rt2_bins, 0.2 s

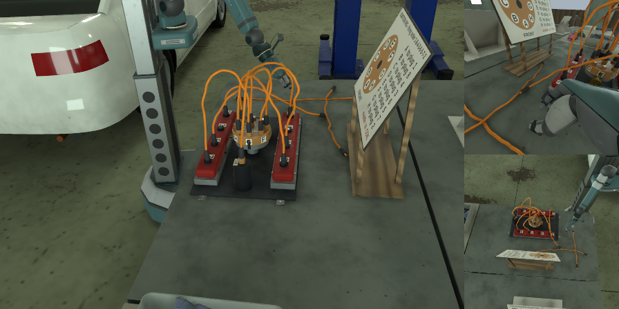R 572 -428 957, 55 17 -82, 9 -99 -15, 16, tips 15 25 125, 15 69 125, 7 43 74. Base. Camera 430 -2005 1660, -6 84 -55, 100 3 -7

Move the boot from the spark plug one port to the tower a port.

0 128 128 127 128 128 128 213 128 128 128 128 128 128 128 128 128 128 128 128
